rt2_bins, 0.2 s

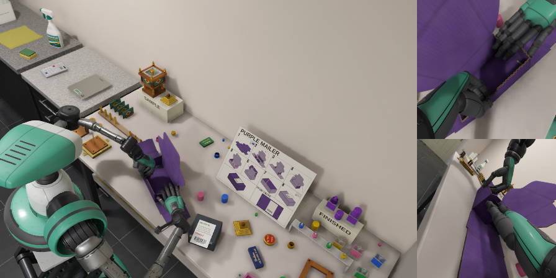R 463 -113 845, 29 37 -88, 16 89 43, 30, tips 56 104 74, 26 144 96, 5 153 102, -18 146 96, -40 120 88. L 436 78 906, -25 8 -97, -91 34 26, 0, tips 16 -41 123, 21 -55 125, 4 -52 124, -13 -50 122, -28 -52 109. Base. Camera -49 -924 2267, 47 53 -71, 79 -62 5

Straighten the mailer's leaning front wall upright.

0 129 130 127 129 125 127 181 128 128 128 128 128 128 128 128 128 128 128 128 128 128 127 128 128 128 128 128 128 255 128 128 128 128 128 128 128 128 128 128 130 127 128 128 128 128 128 128
